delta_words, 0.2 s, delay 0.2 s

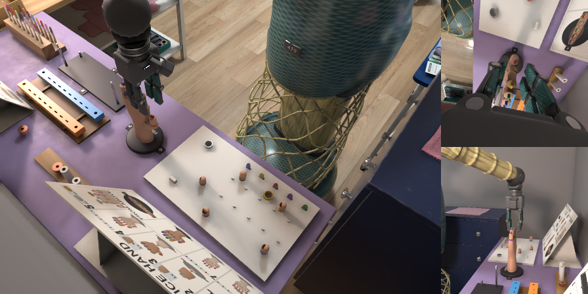R -162 599 554, 0 100 0, -66 0 -75, 35. Camera 1628, 2 82 57, 100 -2 0

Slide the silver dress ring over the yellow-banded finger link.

R right 1 up 21
